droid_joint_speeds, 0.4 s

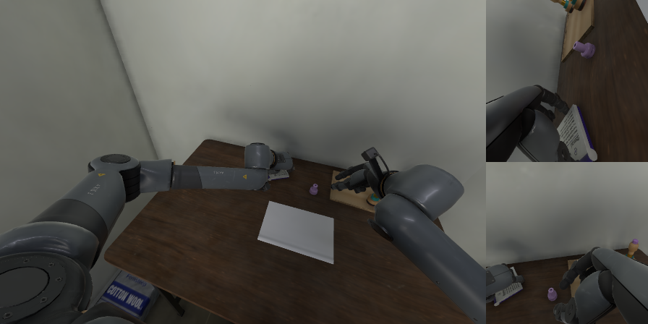R joints 27 48 -34 129 29 -75 100, 567 -87 153, 18 59 -78, 91 -40 -9, 11, tips 17 28 124, 25 65 125, 6 44 75, -13 40 66. L joints 56 49 -74 93 27 -37 21, 694 98 19, 44 23 -87, -60 80 -9, 53, tips 15 3 124, 27 -89 125, 6 -44 68, -13 -40 60. Torso joints 540. Base. Head 21 41. Camera 128 30 552, 70 26 -66, 35 -94 0

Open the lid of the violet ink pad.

[0.14, -0.17, -0.15, -0.26, -0.10, 0.07, 0.00, 0.89, 0.000, 0.000, 0.000, 0.000, 0.000, 0.000, 0.000, 0.000, 0.000, 0.000, 0.000, 0.000, 0.04, 0.13, -0.07, 0.08, 0.17, 0.22, -0.22, 0.60, 0.000, 0.000, 0.000, 0.000, 0.000, 0.000, 0.000, 0.000, -0.004, 0.000, -0.001, -0.002, 0.000, 0.000, 0.000, 0.000, 0.00, 0.00]
